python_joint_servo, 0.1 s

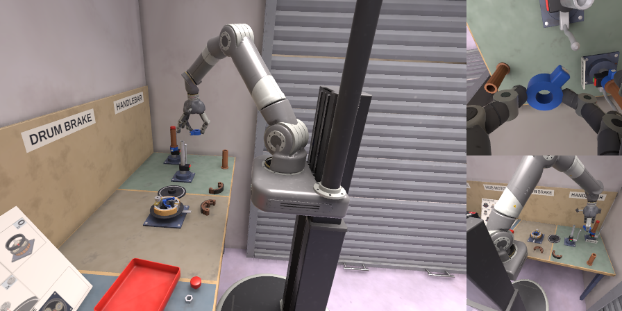R joints 37 34 -12 87 -19 63 -52, 478 -477 250, -3 -17 -98, 98 -19 0, 40, tips 0 -33 176, 30 95 176, 0 31 178, -30 99 175. Torso joints 799. Base. Camera 178 810 636, 7 -92 -38, -100 -9 4
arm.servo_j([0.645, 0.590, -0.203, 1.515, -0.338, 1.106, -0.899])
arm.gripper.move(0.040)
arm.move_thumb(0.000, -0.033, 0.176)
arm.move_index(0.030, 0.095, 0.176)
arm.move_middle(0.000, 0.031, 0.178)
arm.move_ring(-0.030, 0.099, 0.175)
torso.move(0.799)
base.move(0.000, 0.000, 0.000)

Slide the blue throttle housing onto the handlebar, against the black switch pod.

arm.servo_j([0.673, 0.543, -0.131, 1.548, -0.352, 1.081, -1.114])
arm.gripper.move(0.026)
arm.move_thumb(0.000, -0.024, 0.174)
arm.move_middle(0.000, 0.016, 0.174)
